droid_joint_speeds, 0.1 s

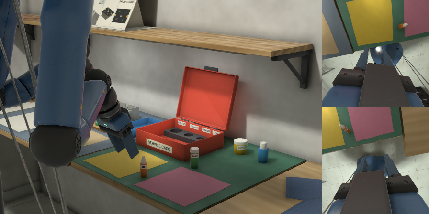R joints -50 -33 139 -16 -87 39, 270 -88 956, 42 6 -91, 14 -99 0, 52. L joints 5 -22 140 4 -104 -15, 329 222 978, 24 -5 -97, -20 -98 0, 40. Torso joints 767. Base. Camera -349 -1223 1425, 52 81 -26, 84 -54 0

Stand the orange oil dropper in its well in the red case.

[0.00, 0.02, -0.01, 0.00, -0.02, 0.00, 0.44, 0.02, 0.01, -0.02, 0.01, 0.00, -0.02, 0.58, 0.000, 0.184, 0.210, 0.06]
